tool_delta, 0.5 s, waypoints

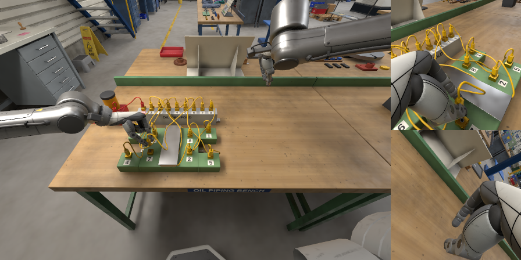R 265 282 532, 31 95 -1, 3 0 100, 12, tips 15 30 134, 16 70 135, 7 47 80, -11 43 71. L -171 426 361, 43 85 -29, -58 2 -81, 2, tips 16 -36 135, 17 -60 137, 7 -49 68, -11 -47 60. Base. Head -9 46. Camera 534, 0 72 69, 100 0 0

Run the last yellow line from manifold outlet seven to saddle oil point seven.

R500500500500500500501t500500500i500501500m500500500r500500499 L491509518502501501498t495477492i504522491m500500500r500500500 B500500500
